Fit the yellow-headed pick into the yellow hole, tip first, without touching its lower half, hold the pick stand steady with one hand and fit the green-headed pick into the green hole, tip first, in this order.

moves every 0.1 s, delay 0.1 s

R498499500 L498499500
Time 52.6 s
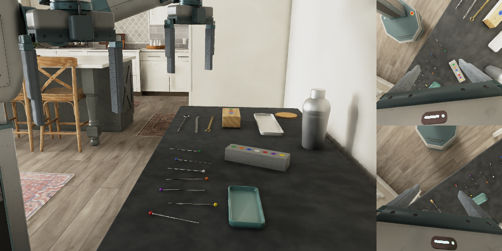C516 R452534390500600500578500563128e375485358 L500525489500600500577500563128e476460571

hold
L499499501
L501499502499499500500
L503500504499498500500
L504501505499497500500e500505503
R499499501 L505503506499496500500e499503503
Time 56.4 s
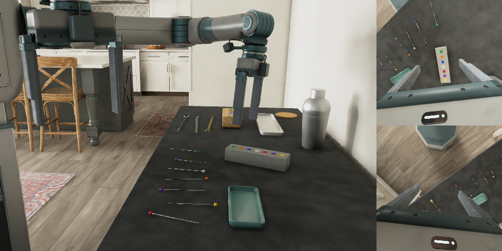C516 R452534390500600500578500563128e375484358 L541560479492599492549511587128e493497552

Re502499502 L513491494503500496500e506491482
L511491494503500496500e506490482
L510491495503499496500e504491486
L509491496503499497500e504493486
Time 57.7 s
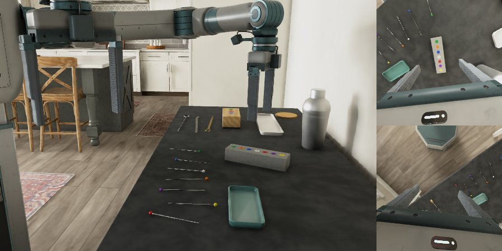C516 R452534390500600500578500563128e375484358 L549554475500600500548500587128e496490543

hold
L497498500
L496497500
hold
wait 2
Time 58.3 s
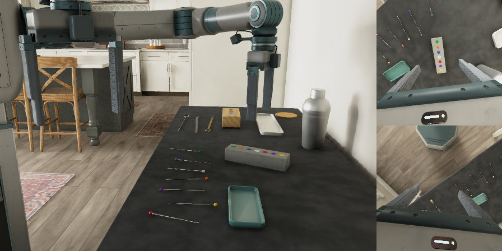C516 R452534390500600500578500563128e375484358 L549554475500600500548500587128e496490543

hold
L498504500500500500460
L498511500500500500460
L498523501500500500460
L499534501500500500476
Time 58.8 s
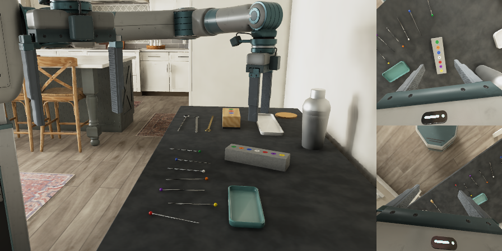C516 R452534390500600500578500563128e375484358 L549556475500600500548500587088e496490543

L498542501
L498545500
L498545500
L498542500
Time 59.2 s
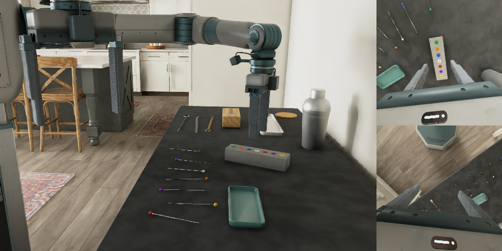C516 R452534390500600500578500563128e375484358 L549571475500600500548500587074e497495543

L499537501e502508493
L499530501e502508492
Re503504502 L499521501e502506493
L498514500
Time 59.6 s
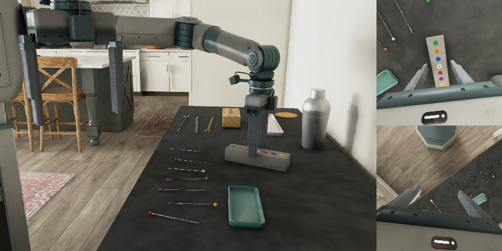C516 R452534390500600500578500563128e375484358 L549583475500600500549500587074e497498541

hold
hold
hold
hold
L499499501500500500460
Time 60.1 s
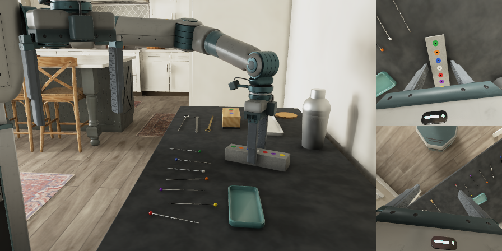C516 R452534390500600500578500563128e375485358 L549586475500600500548500587074e497499541

L499499501501500500460
L499498501501500500460
L498498500500500500490
L498498500500500500490
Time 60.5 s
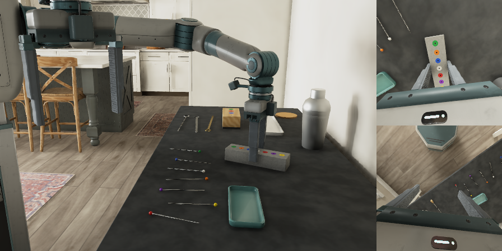C516 R452534390500600500578500563128e375485358 L549587476500600500548500587050e497499541

L498498500500500500490
hold
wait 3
R498501500499499499460e499498500 L499494500
R499504499497497498460e497495499 L498490499
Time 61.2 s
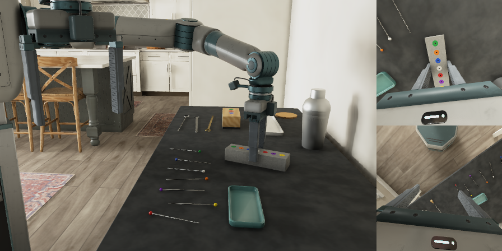C516 R452534390500600500578500563128e375485358 L549587476500600500548500587050e497499541

R499509497495493495460e495493496 L496482496
R500513496493490493485e493497494 L492473490500499500500
R499518494491487491500e490502491 L486469480500497499500
R500522493490485489500 L479468469500496500500
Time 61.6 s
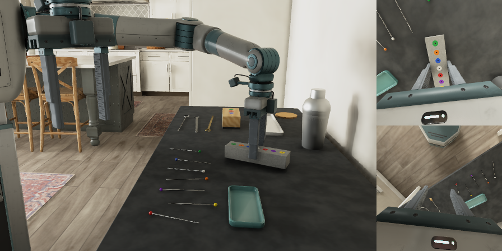C516 R453537389504600495573500568074e373483356 L548583474500600500548500588050e497498541

R501523493490484488500 L472473457500495500500
R502524494490484487500e487523487 L467480449500494500500
R502524495490483486500e485528486 L464488445500494500500
R503523495491483486500e482527485 L463493444500494500500
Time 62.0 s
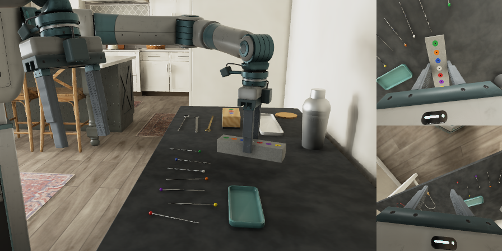C516 R454545387519597486560500580074e368486352 L540575462500600501543500590050e499496535

R503523496492483485500 L462495444500493500500
R503522497493484485500 L462496444500493500500e505499454
R502522497493484485500 L462495443499493500500e504497453
R502522498494483484500 L462496443499493500500
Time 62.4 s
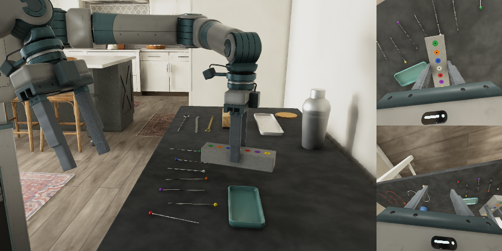C516 R455554385539590482543500590074e361495346 L528574442500600501535499594050e501496522

R502522498495483484500 L462496443499493500500
R502522498496484484500 L463496443500493500500
R502523499497485485500 L463496443500493500500
R501525500497487486500e472533492 L462497444500494500500e494501444
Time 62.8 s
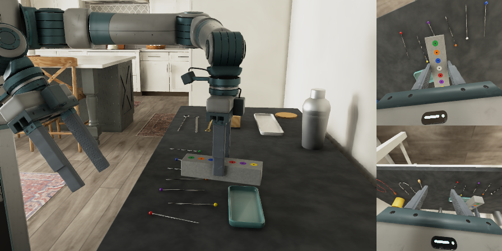C516 R457561384558580486524500597074e351505341 L516574422500600500527500596050e501495506

R500526500498490489500 L462497444499494499500e491499444
R499525501499493493500e486520498 L463496444499493499500e487500443
R499520501e490520500 L464498445499493499500e485503443
R499514501500498498500e494514501 L465501447500494500500e483505444
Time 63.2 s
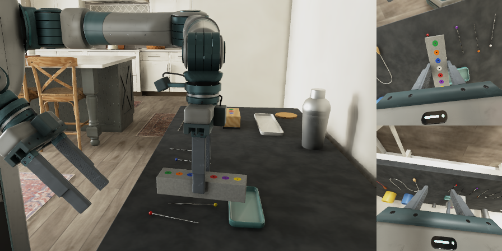C516 R457571384569572492511500599074e343515339 L504574403500600501519499598050e499496487

L468508454500495500500e482508450
R498503500 L473511461499495500500e483510457
L480514471e486512468
L486514481499498500500e489511477
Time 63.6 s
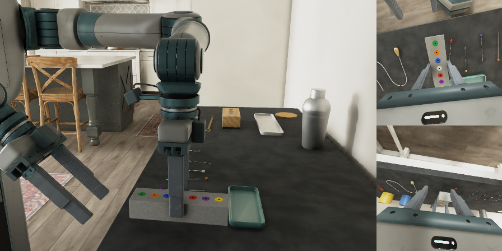C516 R458575384570571493510500600074e342519339 L494578386500600501512499599050e493498470

L492513491500499500500e492510484
L496508496e495507492
L498502499e497504495
L498499501e498503496
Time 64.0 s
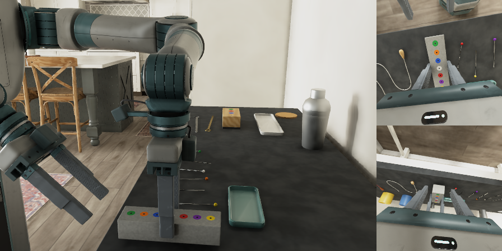C516 R457575384570571493510500600074e342519339 L491583381500600500510500599050e491501465

Le498503496
hold
hold
hold
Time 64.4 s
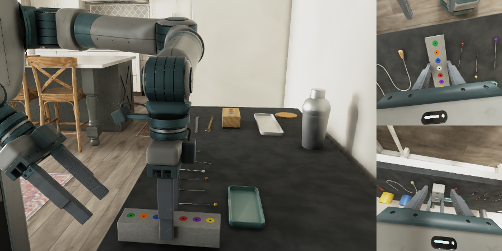C516 R457575384570571493510500600074e341519339 L491584381499600501510499599050e490502465

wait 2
R498497501
R497497501
hold
L499496501
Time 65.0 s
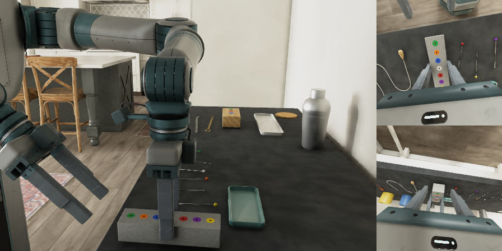C516 R457574384570571493510500600074e341519339 L491584381499600501510500599050e490502465

hold
hold
L499499501
L498502501
L498505501
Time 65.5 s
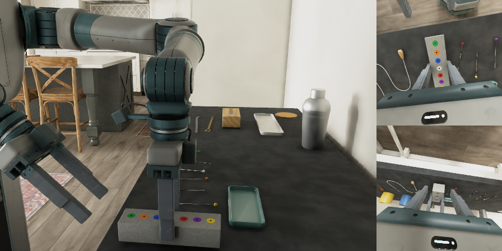C516 R457574384570571493510500600074e341519339 L491584381500600500510500599050e491502465

R499499501 L498505500
L499503501
hold
hold
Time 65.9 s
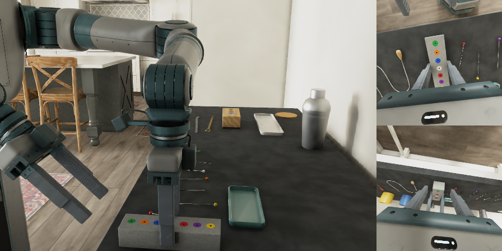C516 R457574384570571493510500600074e341519339 L491587381500600500510500599050e490503465

L498498501
hold
L498500501500500500524
hold
hold
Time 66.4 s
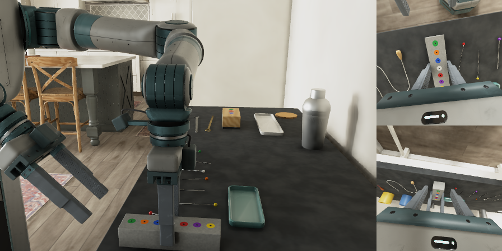C516 R457574384570571493510500600074e341519339 L491586381500600500510500599064e490503465

hold
hold
hold
L499497501
L499493501
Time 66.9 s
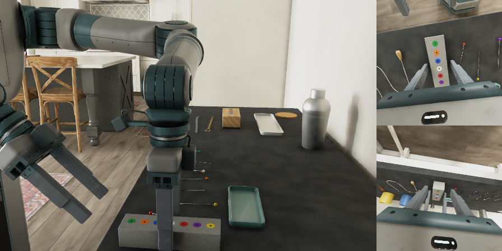C516 R457574384570571493510500600074e341519339 L491587381500600500510500599074e490504465

L500485502e500491497
L501475504500500501500
L504467509501500503500
L508461517501500507500
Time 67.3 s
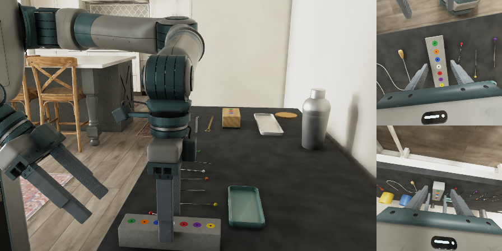C516 R457574384570571493510500600074e341519339 L491583381499600500510500599074e491501466

L513463527502500511500
L519469537502500514500
L523479546502500517500
L526487551502501520500e511503530
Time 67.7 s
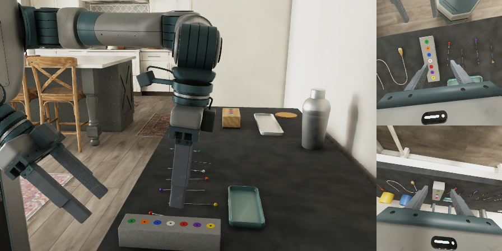C516 R457574384570571493510500600074e341519339 L496570391487599502510500599074e494497473

L526496551502501520500e508509525
L523504547502501518500e505514519
L518512538502500514500e502517511
L512521528502500510500e500518501
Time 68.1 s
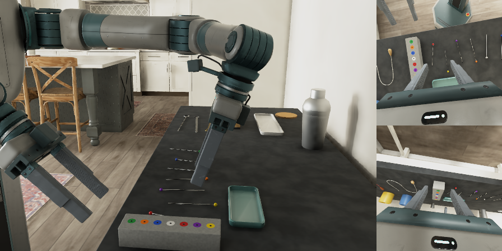C516 R457574384570571493510500600074e341519339 L504569406467594503511501599074e498499484

L507522516502500506500
L502519508
L499513503
hold
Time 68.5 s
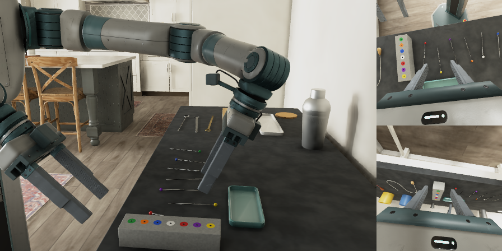C516 R457574384570571493510500600074e341519339 L508577413458590505511500599074e498504486

hold
hold
L499499500
hold
hold
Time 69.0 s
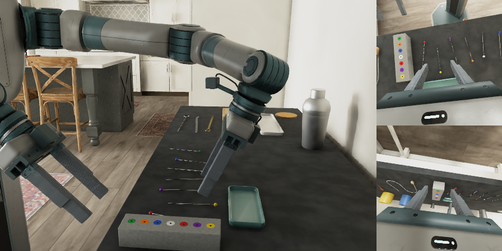C516 R457574384570571493510500600074e341519339 L508578414458591505511499599074e498505486

hold
hold
L498504501500500500460
L498510500500500500460
L498517500500500500460
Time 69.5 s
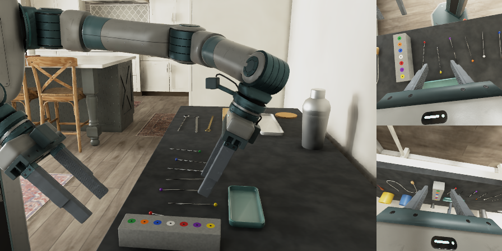C516 R457574384570571493510500600074e341519339 L508578413458591505511499599072e498505486

L499521500500499500487
L499521500
L498519500
L498514500
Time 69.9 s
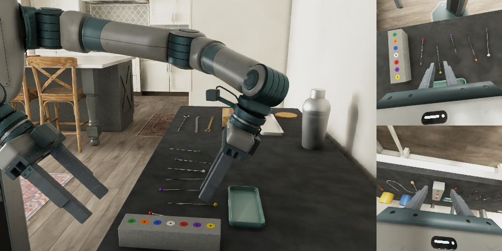C516 R457574384570571493510500600074e341519339 L508585413458590505511499599028e497509484

L498509500
L499505501
hold
hold
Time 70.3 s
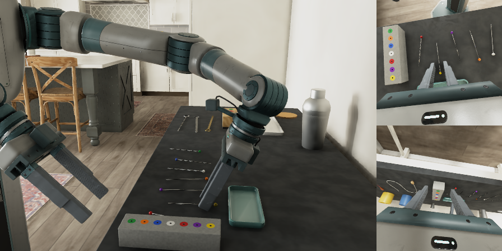C516 R457574384570571493510500600074e341519339 L508589413457590505511499599028e496511484

hold
L499501501500500500472
hold
hold
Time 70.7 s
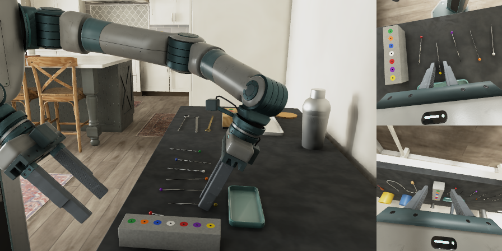C516 R457574384570571493510500600074e341519339 L508589413457590505511500599027e496511484

L498501501
hold
hold
L498501500500500499500
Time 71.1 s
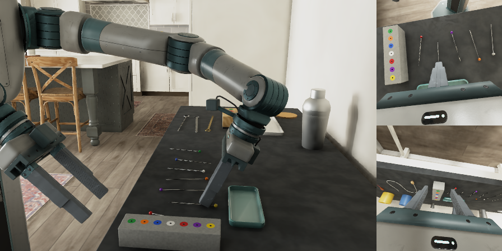C516 R457574384570571493510500600074e341519339 L508589413457590505511500599000e496511484

hold
hold
R499499500
L500501501
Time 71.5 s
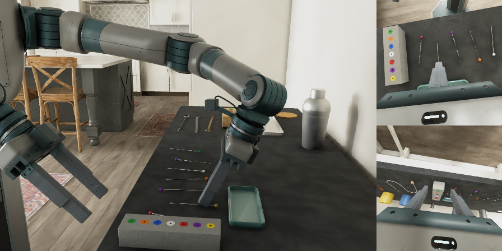C516 R457574384570571493510500600074e341519339 L507589413458590505511500599000e496511484

L500497501
L500491501
L500481501
L499469500e502484499
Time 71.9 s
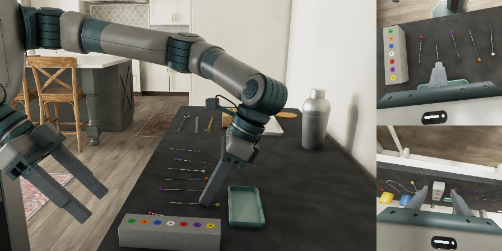C516 R457574384570571493510500600074e341519339 L508588413458590505511500599000e497511484

L498465500e502482498
L498468500
L498478501
hold
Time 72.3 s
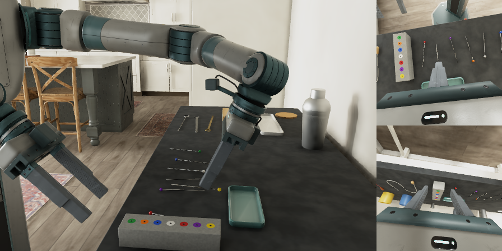C516 R457574384570571493510500600074e341519339 L508579413458591505511500599000e498505486

L498495501
L498497500
hold
hold
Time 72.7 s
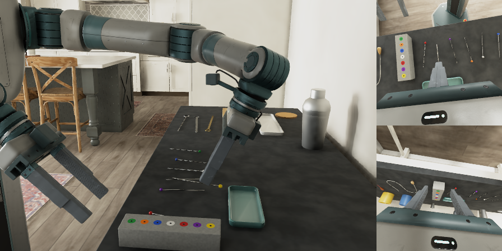C516 R457574384570571493510500600074e341519339 L508576413458591505511500599000e498504486

hold
hold
hold
L498500500
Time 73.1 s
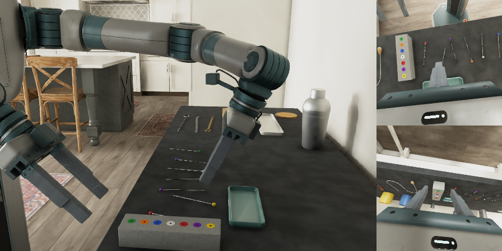C516 R457574384570571493510500600074e341519339 L508576413458591505511500599000e498504486

hold
hold
hold
L499497499500501498500
L499495497499502496500
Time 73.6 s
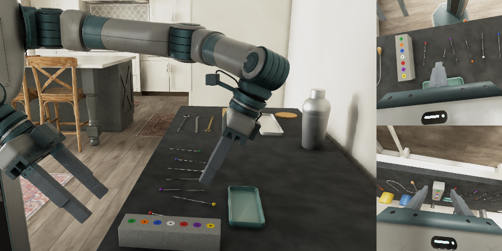C516 R457574384570571493510500600074e341519339 L508576413458591505511500599000e498504486

L499490494499504491500
L500487491498505487500
L501483488497507482500
L501482486496508480500
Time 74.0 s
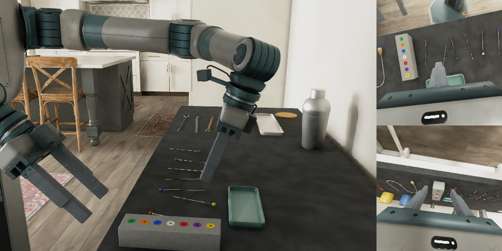C516 R457574384570571493510500600074e341519339 L508574411468595505515500599000e498502487

L501480484495509478500
L501481483495509478500
L502482483494509478500
L502484482493509479500e500485500
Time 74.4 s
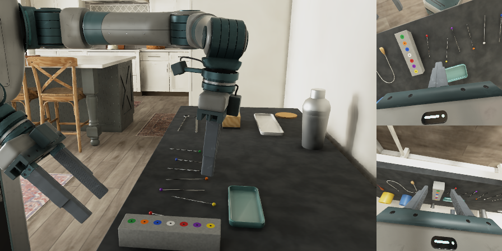C516 R457574384570571493510500600074e341519339 L509568405494600502525500597000e499495488

L501486482493509479500e499486500
L501486481492510479500
L500487482492510479500
L501485481491509479500
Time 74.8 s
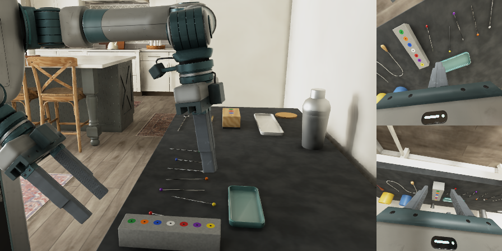C516 R457574384570571493510500600074e341519339 L510563399518598493536500593000e499490489

L500486481490509480500
L500485481490509480500
L499485480489509480500
L499485480489509480500
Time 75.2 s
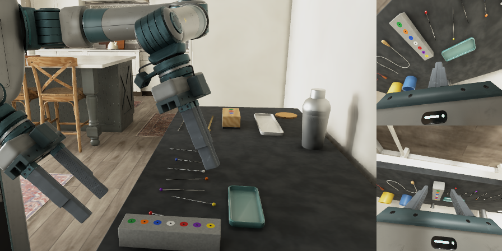C516 R457574384570571493510500600074e341519339 L511559393537591482545500590000e499489490

L498487480488509480500
L498488480488510481500e500505499
L498492480487510481500
L498496480487509482500
